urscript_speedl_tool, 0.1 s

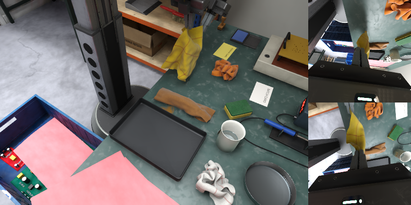R 120 422 665, 12 98 17, 82 0 -57, 2. L 203 522 793, -39 85 -35, 68 1 -73, 2. Base. Camera 741, 0 79 61, 100 0 0

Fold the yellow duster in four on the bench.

speedl(in_tool([-0.016, -0.042, 0.022, 0.01, 0.14, 0.00]), a=5) # right
rq_move(255) # right
speedl(in_tool([0.006, -0.038, -0.045, -0.03, 0.37, -0.18]), a=5) # left
rq_move(251) # left
set_base([0.000, 0.000, 0.00])
